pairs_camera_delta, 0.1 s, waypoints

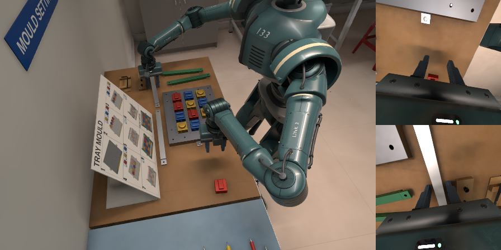R -176 -204 1265, 6 65 76, -98 20 -9, 36. L 102 86 913, 6 64 76, 99 -10 1, 45. Base. Camera 832, -6 -65 -76

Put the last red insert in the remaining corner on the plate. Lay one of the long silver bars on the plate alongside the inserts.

R: position x=+0 y=+0 z=+0 | L: position x=+10 y=+53 z=-46 rotation rx=-0.3 ry=+1.1 rz=+0.7 | base forward=+0 left=+0 turn_left=+0.0
